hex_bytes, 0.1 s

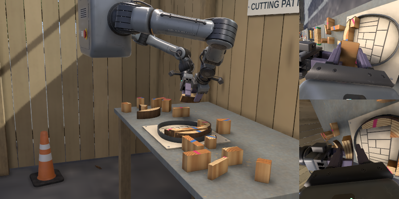R 238 325 1591, -15 74 65, 19 67 -72, 43. L 194 337 1603, -6 66 -75, -15 74 66, 48. Base. Camera 520, 0 21 98, 100 -1 0

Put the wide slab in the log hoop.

8048097FC800800800CA1800800800800800800928800800800
